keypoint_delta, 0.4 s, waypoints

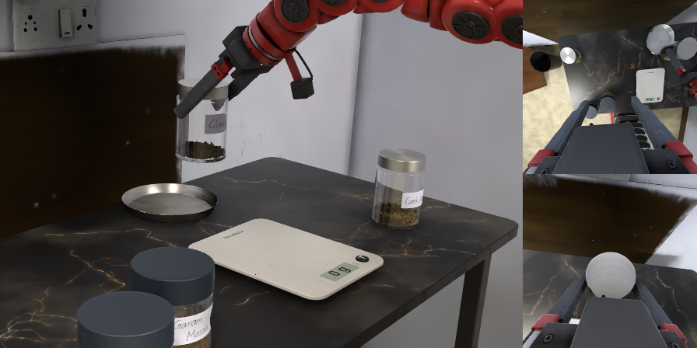R -72 255 1130, -58 71 40, 58 1 81, 73. L -171 32 850, 0 100 0, 62 0 79, 80. Camera 1180, 2 30 95, 100 -6 0

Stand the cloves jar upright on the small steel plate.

R451477554510501513488500486 L499500499
